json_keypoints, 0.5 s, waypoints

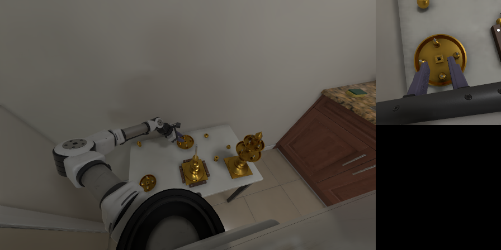R 737 -100 68, 1 -61 -79, -100 -1 0, 33. Base. Head -14 48. Camera 247 -19 749, 65 -16 -74, -25 -97 0
{"arm": {"points": [736.2, -26.5, 163.4, 763.6, -99.5, 68.4, 710.3, -100.1, 68.4]}, "base": [0.0, 0.0, 0.000], "head": [-0.249, 0.838]}

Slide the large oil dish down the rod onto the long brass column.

{"arm": {"points": [736.8, -54.8, 115.2, 764.6, -127.5, 20.1, 711.2, -128.2, 20.0]}}
